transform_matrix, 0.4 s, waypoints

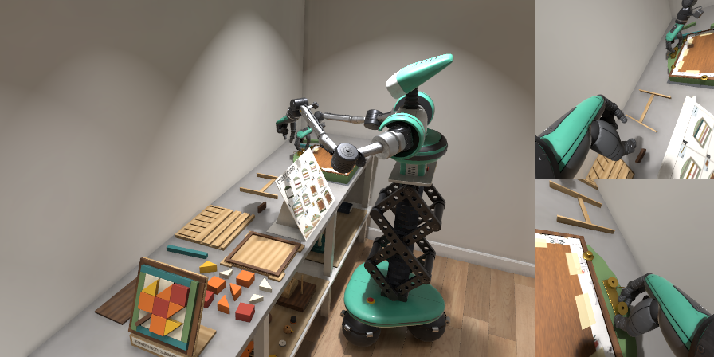R 653 -312 75, 0 0 -100, 77 64 0, 21, tips 15 27 124, 24 64 125, 6 63 126, -10 40 66, -22 39 60. L 532 237 350, 0 0 -100, -82 57 0, 20, tips 15 -22 124, 15 -71 125, 6 -43 74, -10 -41 66, -21 -39 60. Base. Camera -193 2071 1089, 37 -82 -43, -91 -41 0
right matrix: -0.643 0.766 -0.001 0.653 0.766 0.643 0.005 -0.312 0.004 0.003 -1.000 0.075; gripper: 0.021; thumb: 0.015 0.027 0.124; index: 0.024 0.064 0.125; middle: 0.006 0.063 0.126; ring: -0.010 0.040 0.066; little: -0.022 0.039 0.060
left matrix: -0.568 -0.823 0.000 0.532 -0.823 0.568 -0.001 0.237 0.001 -0.001 -1.000 0.350; gripper: 0.020; thumb: 0.015 -0.022 0.124; index: 0.015 -0.071 0.125; middle: 0.006 -0.043 0.074; ring: -0.010 -0.041 0.066; little: -0.021 -0.039 0.060
base: 0.000 0.000 0.000

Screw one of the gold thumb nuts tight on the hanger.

right matrix: -0.193 0.981 -0.003 0.652 0.981 0.193 0.006 -0.312 0.006 -0.002 -1.000 0.074; gripper: 0.004; thumb: 0.015 0.034 0.123; index: 0.023 0.063 0.125; middle: 0.006 0.061 0.124; ring: -0.010 0.040 0.062; little: -0.020 0.039 0.056
left matrix: -0.568 -0.823 0.000 0.532 -0.823 0.568 -0.002 0.237 0.002 -0.001 -1.000 0.350; thumb: 0.015 -0.023 0.124; index: 0.015 -0.072 0.125; middle: 0.006 -0.044 0.074; ring: -0.010 -0.041 0.065
